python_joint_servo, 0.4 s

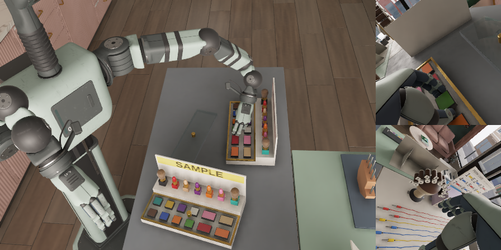R joints 155 39 63 113 73 -16 -19, 462 -187 449, 0 0 -100, 100 0 0, 81, tips 13 -10 103, 18 89 104, 3 90 105, -11 90 102. L joints 90 55 -16 56 -69 -43 -64, 344 468 34, -22 -16 -96, -55 84 -2, 28, tips 12 -19 105, 20 -59 105, 5 -59 104, -8 -35 47. Torso joints 816. Base. Camera 938 -328 1120, -51 47 -72, 75 65 -10
right.servo_j([2.708, 0.689, 1.093, 1.980, 1.282, -0.282, -0.328])
right.gripper.move(0.081)
right.move_thumb(0.013, -0.010, 0.103)
right.move_index(0.018, 0.089, 0.104)
right.move_middle(0.003, 0.090, 0.105)
right.move_ring(-0.011, 0.090, 0.102)
left.servo_j([1.567, 0.957, -0.274, 0.977, -1.211, -0.758, -1.111])
left.gripper.move(0.028)
left.move_thumb(0.012, -0.019, 0.105)
left.move_index(0.020, -0.059, 0.105)
left.move_middle(0.005, -0.059, 0.104)
left.move_ring(-0.008, -0.035, 0.047)
torso.move(0.816)
base.move(0.000, 0.000, 0.000)

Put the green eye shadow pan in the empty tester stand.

right.servo_j([2.707, 0.689, 1.092, 1.979, 1.282, -0.282, -0.329])
left.servo_j([1.570, 0.954, -0.278, 0.981, -1.210, -0.756, -1.112])
left.gripper.move(0.033)
left.move_thumb(0.012, -0.016, 0.105)
left.move_index(0.020, -0.061, 0.105)
left.move_middle(0.005, -0.064, 0.105)
left.move_ring(-0.008, -0.035, 0.048)
